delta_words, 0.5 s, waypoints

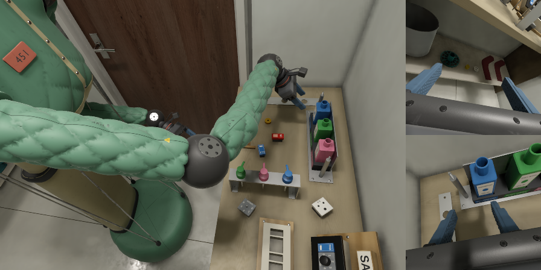R 258 767 681, 61 79 -12, -19 0 -98, 62. L -214 938 629, 74 44 -50, -39 -33 -86, 110. Base. Camera 1693, -14 80 58, 99 17 0

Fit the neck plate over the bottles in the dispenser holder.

R left 10 down 5 away 14 tipaway 0 L right 0
